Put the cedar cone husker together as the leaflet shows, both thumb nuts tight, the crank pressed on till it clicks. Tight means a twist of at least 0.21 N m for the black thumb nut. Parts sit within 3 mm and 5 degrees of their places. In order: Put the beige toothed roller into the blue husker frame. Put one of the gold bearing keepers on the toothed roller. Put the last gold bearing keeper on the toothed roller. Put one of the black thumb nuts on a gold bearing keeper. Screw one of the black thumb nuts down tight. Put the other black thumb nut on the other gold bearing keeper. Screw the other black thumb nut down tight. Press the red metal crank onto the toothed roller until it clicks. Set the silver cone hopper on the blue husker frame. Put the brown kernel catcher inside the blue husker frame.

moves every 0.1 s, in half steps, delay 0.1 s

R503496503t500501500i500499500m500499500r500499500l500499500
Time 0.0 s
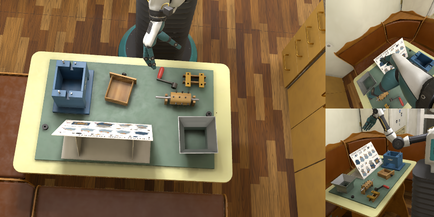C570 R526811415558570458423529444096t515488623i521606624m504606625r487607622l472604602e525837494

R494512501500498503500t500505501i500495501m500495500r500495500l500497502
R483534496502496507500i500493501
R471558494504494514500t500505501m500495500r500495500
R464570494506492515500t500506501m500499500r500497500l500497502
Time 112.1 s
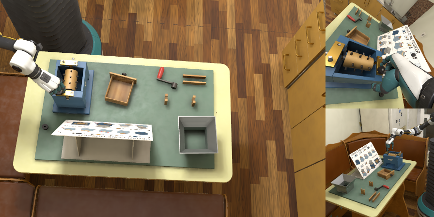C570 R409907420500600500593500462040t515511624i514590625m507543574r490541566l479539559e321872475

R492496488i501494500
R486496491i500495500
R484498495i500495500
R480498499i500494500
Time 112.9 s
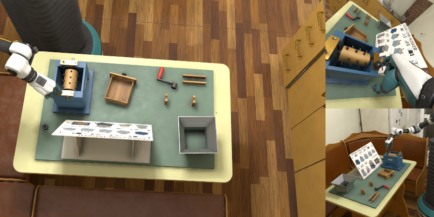C570 R404907417500600499592499462040t515511624i513588625m507543574r490541566l479539559e316866472

R494498529i504486501
R503498531i504489500
R509498536i505488500
R517498537
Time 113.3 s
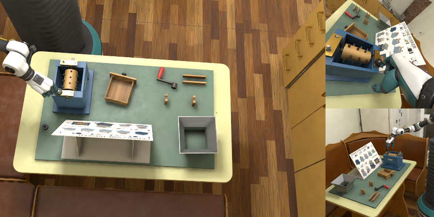C570 R401907418500600498591499460038t515511624i512584625m507543574r490541566l479539559e312862472

R522496530i504499500
R521498512i501505500
R519500502i499508500
R517500495i498508500
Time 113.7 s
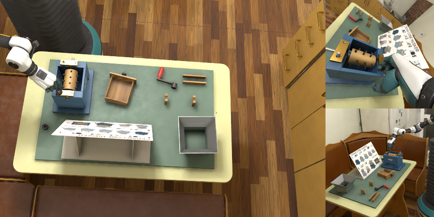C570 R405907424500600499592499462032t515511624i518574625m507543574r490541566l479539559e314866474

R516500493i497508500
R514498489i497508500
R513496484i497509500
R506496479i497508500
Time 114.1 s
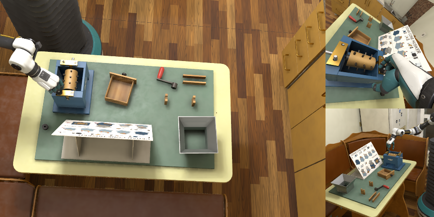C570 R408907423501600500593500462035t515511624i517579625m507543574r490541566l479539559e320871475

R501498480i497504500
R494498482
R490496487i500497500
R486494491i501495500
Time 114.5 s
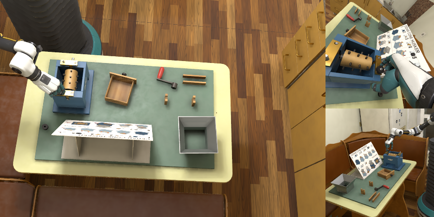C570 R408908419500600500593500462039t515511624i513587625m507543574r490541566l479539559e322872474

R484496495i502495500
R482498500i502495500
R481498505i501493500
R480498512i501491500
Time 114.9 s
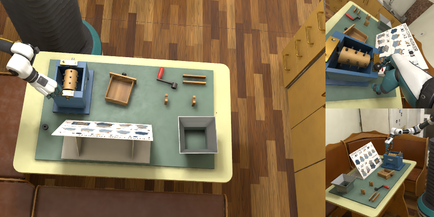C570 R406907417500600500592499462040t515511624i515588625m507543574r490541566l479539559e319868473

R482498516i502489501
R488498524i503488501
R493498531i504487501
R502498532
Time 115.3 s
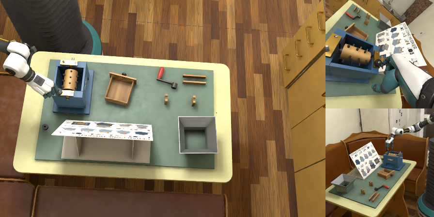C570 R402907418500600499592499461038t515511624i513585625m507543574r490541566l479539559e313863472

R511498534i504493500
R517498527i503501500
R519498518i501505500
R521498509i499507500
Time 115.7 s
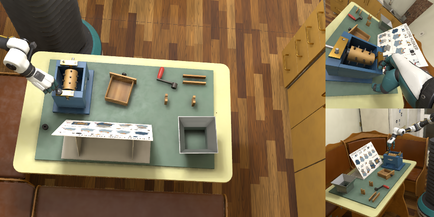C570 R403907423500600499592499461032t515511624i517574625m507543574r490541566l479539559e311863473

R520498504i498507500
R521498496i498509500
R521498494i498507500
R519498487i498506500
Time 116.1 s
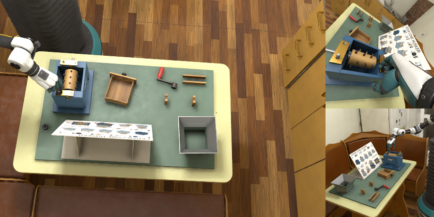C570 R407907424500600500593500462035t515511624i516579625m507543574r490541566l479539559e317869475

R514498483i498505500
R506498479i498504500
R501496480i499501500
R494496482i500498500
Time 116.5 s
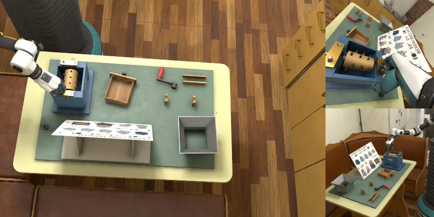C570 R409908421500600500593500462038t515511624i514585625m507543574r490541566l479539559e323873475

R490496484i501497500
R484496487i501497500
R482496493
R478498498i500497500
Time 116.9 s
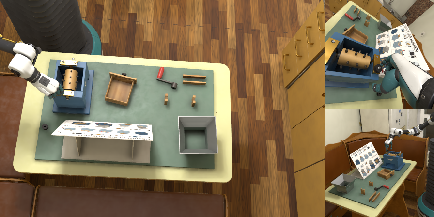C570 R408908417500600500592500462038t515511624i515585625m507543574r490541566l479539559e322871474

R476498504i500496500
R482496506i501495500
hold
hold
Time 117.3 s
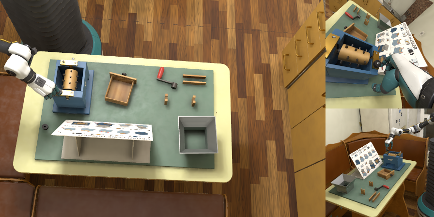C570 R403908416500600499592500462038t515511624i514585625m507543574r490541566l479539559e316866472

Ri502494500
Ri502494500
R498496509i502494500
R490496515i502494500
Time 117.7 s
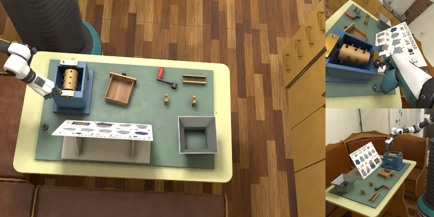C570 R403908416500600500592500462038t515511624i514584625m507543574r490541566l479539559e316866472

R487496523
R489496530i502494500
R498498534
R506498533i502500501
